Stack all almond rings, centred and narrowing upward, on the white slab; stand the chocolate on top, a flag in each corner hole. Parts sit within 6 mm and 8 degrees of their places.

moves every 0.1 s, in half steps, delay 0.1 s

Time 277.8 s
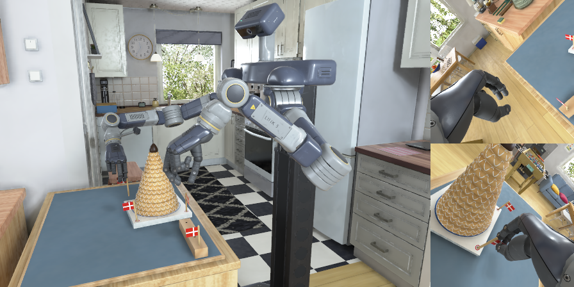C513 R412602543500600500541500409000t515542624i524552625m505553625r490542556l478541551e455551616 L485563429500600500599500513017t515469625i524437625m506437626r490460566l479461559e573557435

R502500502 L502498502
R502506496
R502512492
R502516492
R502520492
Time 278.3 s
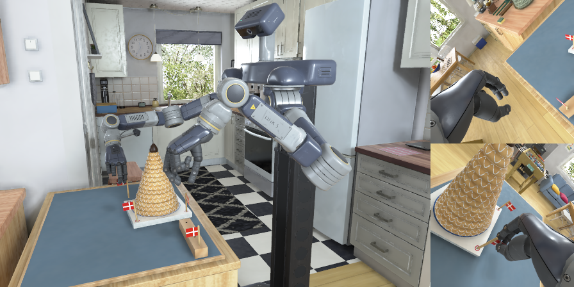C513 R412604542500600500541500409000t515542624i524552625m505553625r490542556l478541551e455551615 L485563429500600500599500513017t515469625i524437625m506437626r490460566l479461559e573557435

R502518494t502518493i496489495m500491495r500501500l500501499
R502512500
R502510502
R502508502
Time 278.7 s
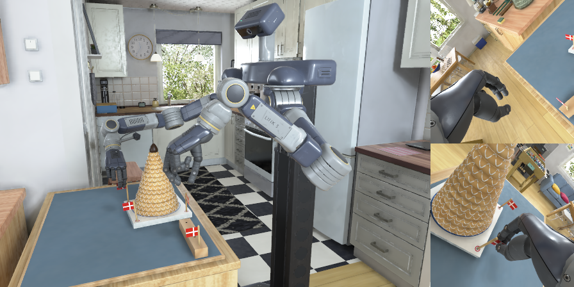C513 R412607541500600500541500409000t515541624i523552625m506552625r490543556l478542551e455553613 L485563429500600500599500513017t515469625i524437625m506437626r490460566l479461559e573557435

hold
hold
hold
R502504508490498502500
R501508514484496501500
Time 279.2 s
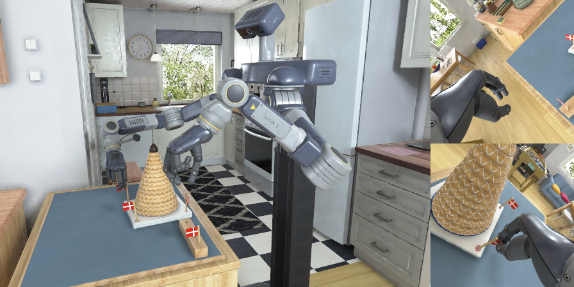C513 R412608541500600500541500409000t515541624i522552625m506552625r490543556l478542551e455553613 L485563429500600500599500513017t515469625i524437625m506437626r490460566l479461559e573557435

R501508516486496499500
R502508512490498500500t502514495i499492497m499494497
R502506506t501505498i500497499m500498499
Rt500499500i500501500m500501500
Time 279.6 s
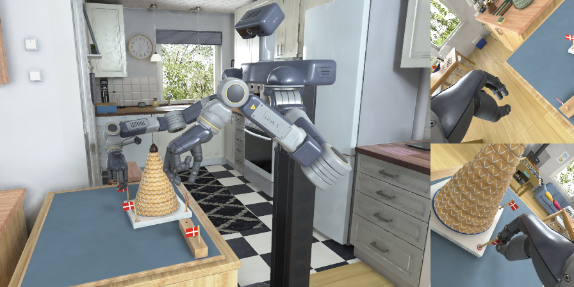C513 R412610543500600490543491410000t515541624i523552625m506552625r490543556l478542551e457557616 L485562429500600500599500513017t515469625i524437625m506437626r490460566l479461559e573557435

Rt500498500i500502500m500502500
Rt500497500i499503500m500503500
Rt500496500i500504500m500504500
Rt500492500i500508500m500507500r500499502l500498503
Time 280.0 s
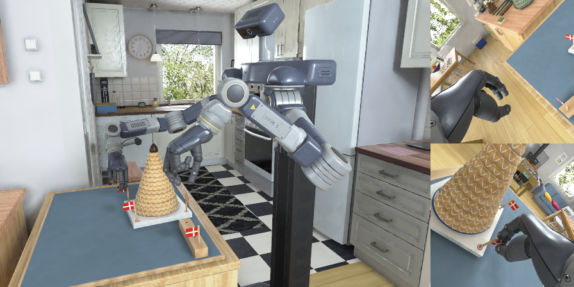C513 R412611543500599490543491410001t515539624i523554625m506555625r490543556l478542551e458558616 L485563429500600500599500513017t515469625i524437625m506437626r490460566l479461559e573557435

Rm500506500r500498506l501497505
Ri501505500r500499504l500499503
Rm500502500l501499505
Rr500500502
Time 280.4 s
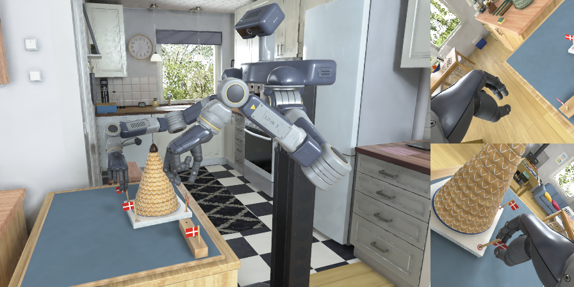C513 R412611543500599490543491410015t515531624i523562625m506562625r490541561l478540555e458557616 L485563429500600500599500513017t515469625i524437625m506437626r490460566l479461559e573557435

Rl501499504
Rr500500502
Rr500500502
Rr500500502
R502496502r500500502
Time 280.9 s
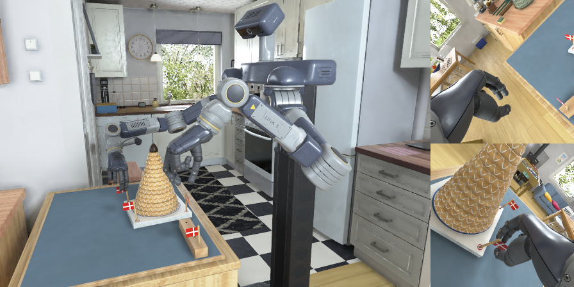C513 R412611543500599490543491410016t515531624i524562625m506563625r490541564l479539559e458557616 L485563429500600500599500513017t515469625i524437625m506437626r490460566l479461559e573557435

R502486502e494488500
R502472500500498500500r500499501e494482502
R508452496502498500500r500499501e492478504
R517434485504500500500e490472504
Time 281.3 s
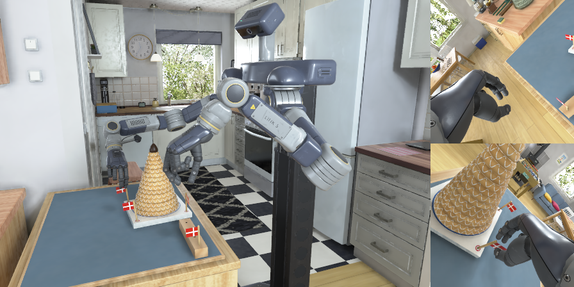C513 R412606542500600490544491410016t515531624i524562625m506563625r490541566l479539559e457555617 L485563429500600500599500513017t515469625i524437625m506437626r490460566l479461559e573557435

R533432465506502500500e488472498
R550438444506502500500e488476490
R559442434506502500500e487476479
R561446432506502500500e487476473
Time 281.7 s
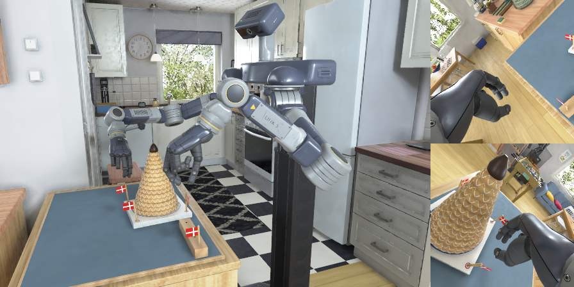C513 R420592533500600495543495410016t515531624i524562625m506563625r490540566l479539559e455550617 L485563429500600500599500513017t515469625i524437625m506437626r490460566l479461559e573557435

R565464430506504500500e487480465
R569484427506504498500e492488460
R569500425e494498452
R569510425500502500500e498506454
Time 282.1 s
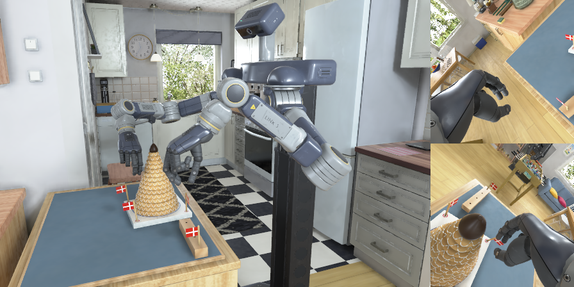C513 R432586519500600500541500409016t515531624i524562625m506563625r490540566l479539559e452545610 L485562429500600500599500513017t515469625i524437625m506437626r490460566l479461559e573557435

R571516427e500508452
R569516427500504500500e502506448
R569518427e504504444
R569520427498502502500e506504440
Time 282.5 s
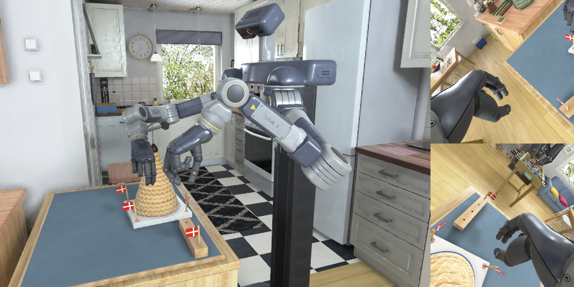C513 R449589499500600501539500408016t515531624i524562625m506563625r490540566l479539559e452546599 L485563429500600500599500513017t515469625i524437625m506437626r490460566l479461559e573557435

R569518427498504500500e510504438
R569518427498504500500e515504433
R567520429e519506431
R567522429498502500500e521500429
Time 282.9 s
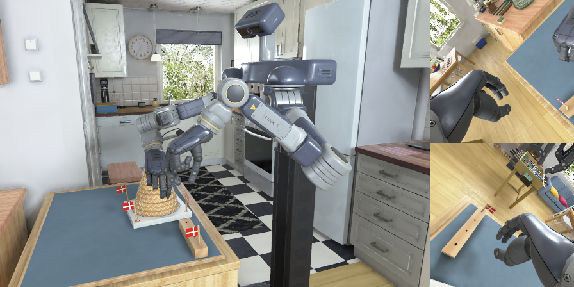C513 R464594482500600500537500407016t515531624i524562625m506563625r490540566l479539559e454547584 L485563429500600500599500513017t515469625i524437625m506437626r490460566l479461559e573557435

R569522427498504500500e527500427
R567520429e533500425
R563520434
R554518442498502502500
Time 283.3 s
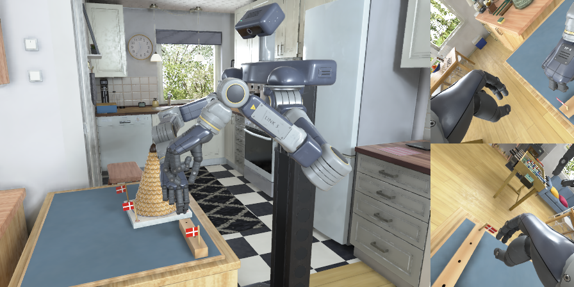C513 R479599465500600500535500406016t515531624i524562625m506563625r490540566l479539559e460547568 L485563429500600500599500513017t515469625i524437625m506437626r490460566l479461559e573557435

R540514462
R525506479500502500500
R510502492
hold
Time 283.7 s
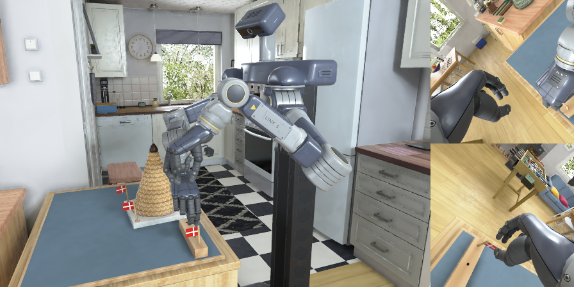C513 R486602457500600500534501406016t515531624i524562625m506563625r490540566l479539559e466547558 L485563429500600500599500513017t515469625i524437625m506437626r490460566l479461559e573557435

hold
hold
R504506504498500500500
R504516504498502500500
R502520506
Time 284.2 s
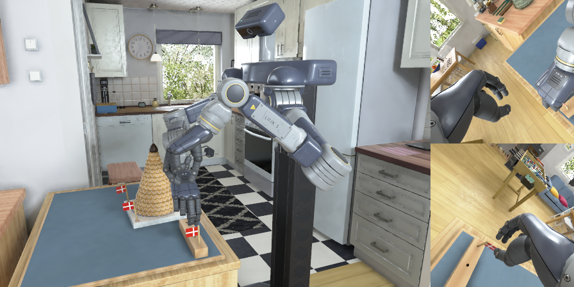C513 R486603457500600500534500406016t515531624i524562625m506563625r490540566l479539559e466548558 L485563429500600500599500513017t515469625i524437625m506437626r490460566l479461559e573557435

R502522504
R502522504
R502522502
R500520502
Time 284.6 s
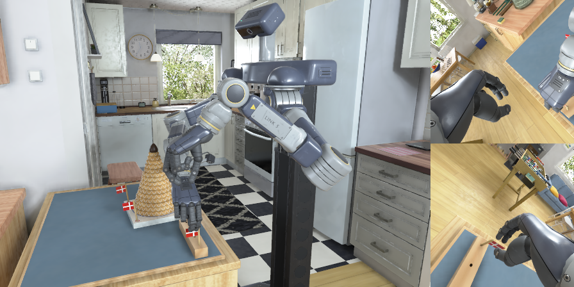C513 R487608457500600500533500406016t515531624i524562625m506563625r490540566l479539559e467551558 L485563429500600500599500513017t515469625i524437625m506437626r490460566l479461559e573557435

R502516502
hold
hold
Rt500504500i500496500m500497500
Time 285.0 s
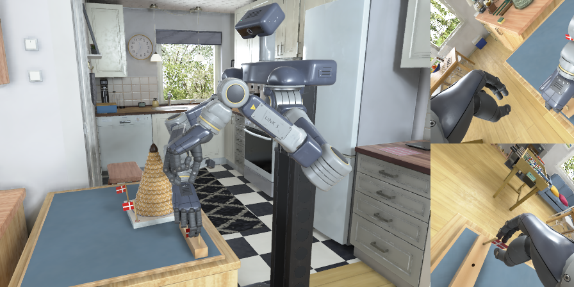C513 R487612457500600499533500406016t515531624i524562625m506563625r490540566l479539559e468553558 L485563429500600500599500513017t515469625i524437625m506437626r490460566l479461559e573557435

Rt500505500i500495500m500496500
Ri500495500m500496500
Rt500504500i500495500m500496500
Rt500504500i500495500m500496500
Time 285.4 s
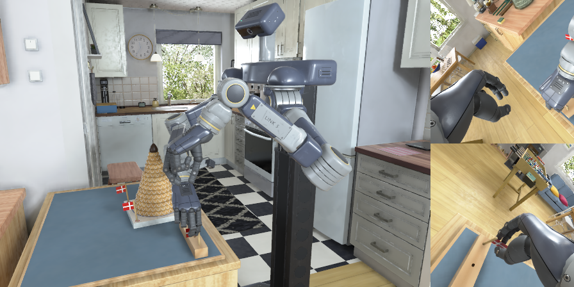C513 R487612457500600499533500406008t515535624i524558625m506559625r490540566l479539559e468553558 L485563429500600500599500513017t515469625i524437625m506437626r490460566l479461559e573557435

Rt500504500i500494500m500496500
Rt500504500i500495500m500495500
Rt500504500m500495500
Rt500503499i499497499m500499500
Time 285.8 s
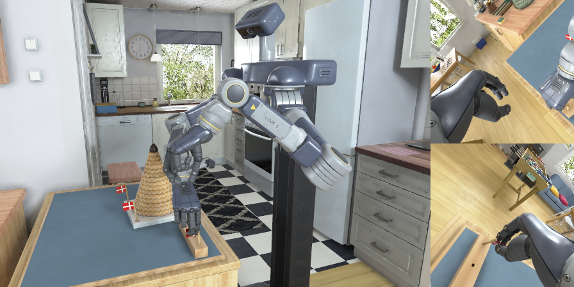C513 R487612457500600499533500406000t515539624i524553626m506554625r490540566l479539559e468552558 L485563429500600500599500513017t515469625i524437625m506437626r490460566l479461559e573557435

Rt501511495i498494497m500497497r500500498l500500498
Rt502518492i497491495m499494495r500500497
Rt503519492i497490496m499493496r500500497l501500497
Ri497490496r500500497
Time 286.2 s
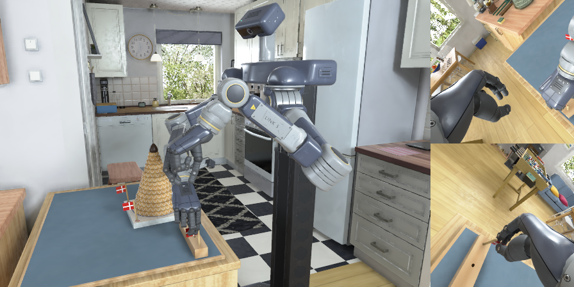C513 R487612457500600499533500406000t515541624i524551625m506553624r490540564l479539558e468552558 L485563429500600500599500513017t515469625i524437625m506437626r490460566l479461559e573557435

R500486504t503517493r500500497l501501497
R500470504r500500497e492480498
R502448508500502500500r500500497l500500498e486470499
R503434518500506500500r500501497l500500498e477466513
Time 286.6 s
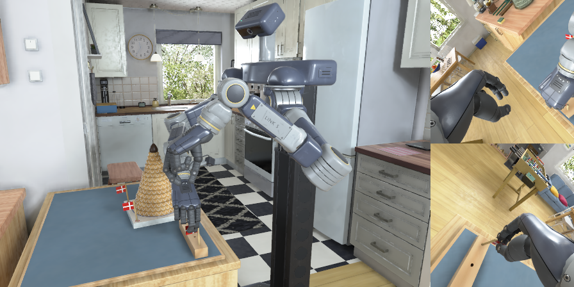C513 R487609457500600499533499406000t515541623i523551626m506553624r490540561l479540555e467551558 L485563429500600500599500513017t515469625i524437625m506437626r490460566l479461559e573557435

R506438550500516500500
R509452584500528500500
R506462600500534500500r500501498l500501499
R504464604500536498500e461476581
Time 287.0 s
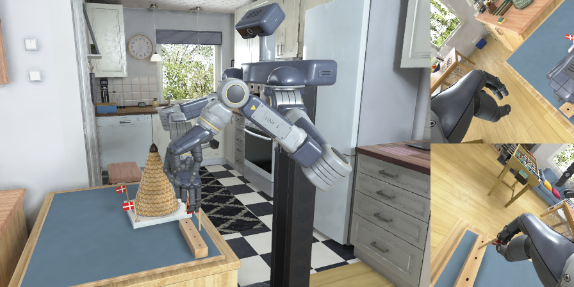C513 R487597464500600499524500403000t515541623i523551625m506553624r490541558l479540553e459544568 L485563429500600500599500513017t515469625i524437625m506437626r490460566l479461559e573557435

R500466602500536498500
R498468600502536500500r499501499l500501499
R494468600502536500500
R488466600502536500500e487486570
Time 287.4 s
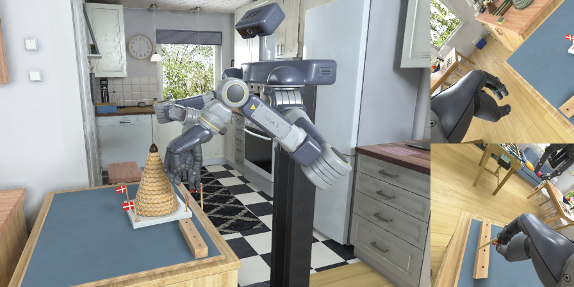C513 R488590487500600499497499400000t515541623i523551625m506553624r490542556l478541552e452540586 L485563429500600500599500513017t515469625i524437625m506437626r490460566l479461559e573557435

R484468597502536500500e489484572
R480470597502536500500e495490572
R476480595502536500500e499494576
R474490595502536500500e505498578
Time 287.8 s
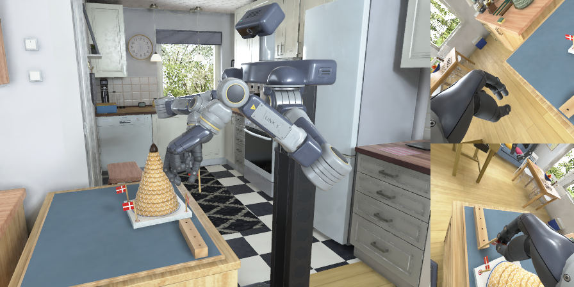C513 R484582511500600499466499406000t515541623i523551625m506553624r490542556l478542551e450538602 L485563429500600500599500513017t515469625i524437625m506437626r490460566l479461559e573557435

R470500595502536500500e511502586
R464506593502536500500e518504591
R460508591502536500500e526506593
R458510590502536500500e536508593
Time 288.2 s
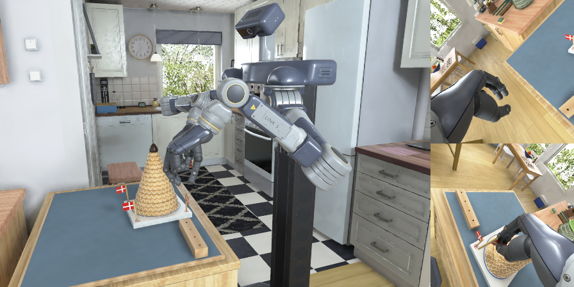C513 R478581532499600499442499419000t515541623i523551625m506553624r490542556l478542551e453538621 L485563429500600500599500513017t515469625i524437625m506437626r490460566l479461559e573557435

R455516588500536500500e548508596
R453526586500534500500e560512594
R455544578502532500500e563520585
R455558570502530500500e563524571
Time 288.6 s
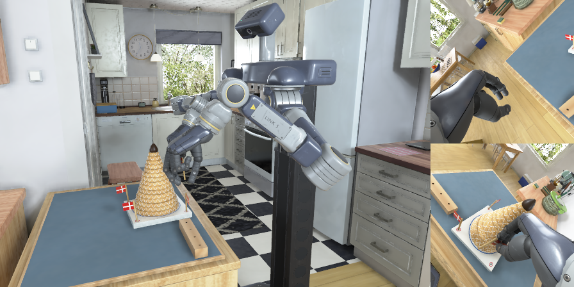C513 R467585551500600499422499438000t515541623i523551625m506553624r490542556l478542551e464541643 L485563429500600500599500513017t515469625i524437625m506437626r490460566l479461559e573557435

R458562562500526500500e562520556
R462558555500522500500
R472542539500516502500
R485524523500510502500t502517493r500501500
